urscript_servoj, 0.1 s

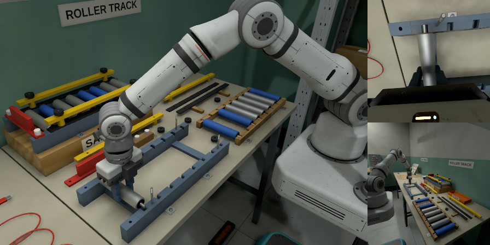R joints -56 51 79 0 50 53, 426 531 59, 1 0 -100, 5 -100 0, 33. Torso joints 539. Base. Camera -51 850 622, 55 -65 -52, -75 -66 2
servoj([-0.9696, 0.8923, 1.3736, -0.0086, 0.8741, 0.9278])
rq_move(179)
set_torso([0.539])
set_base([0.000, 0.000, 0.0000])

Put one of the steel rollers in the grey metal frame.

servoj([-0.9706, 0.9127, 1.3759, -0.0095, 0.8503, 0.9294])
rq_move(198)
set_base([0.000, 0.000, 0.0007])
